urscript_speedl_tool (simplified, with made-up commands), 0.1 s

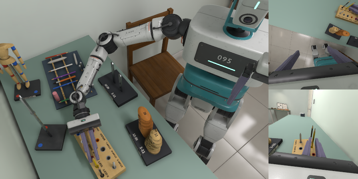R -157 789 262, 33 25 -91, -94 0 -35, 17. L 330 467 283, 0 100 0, -86 0 51, 128. Base. Camera 884, 0 80 60, 100 0 0

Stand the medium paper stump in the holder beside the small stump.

right: speedl(in_tool([0.006, 0.040, -0.184, -0.01, -0.50, 0.00]), a=5)
right: rq_move(222)
left: speedl(in_tool([0.000, 0.000, 0.000, 0.00, 0.00, 0.00]), a=5)
left: rq_move(0)
set_base([0.000, 0.000, 0.00])
